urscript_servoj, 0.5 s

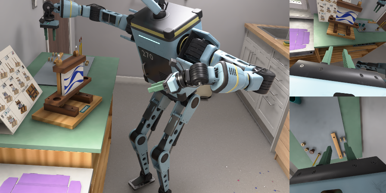R joints 134 84 -105 61 -91 96 -72, 390 -726 185, 0 0 -100, 75 -66 0, 40. L joints 145 104 -115 130 126 -49 -45, 390 313 249, 43 -75 -49, -87 -50 0, 32. Torso joints 433. Base. Camera 1156 1114 765, -60 -66 -45, -77 64 8
servoj([2.3322, 1.4579, -1.8259, 1.0619, -1.5806, 1.6719, -1.2550]) # right
rq_move(163) # right
servoj([2.5231, 1.8160, -2.0114, 2.2632, 2.2041, -0.8622, -0.7890]) # left
rq_move(181) # left
set_torso([0.433])
set_base([0.000, 0.000, 0.0000])

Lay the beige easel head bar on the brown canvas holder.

servoj([2.1356, 1.5794, -1.9021, 1.0471, -1.4837, 1.4102, -1.4365]) # right
servoj([2.5213, 1.8156, -2.0118, 2.2625, 2.2029, -0.8625, -0.7895]) # left
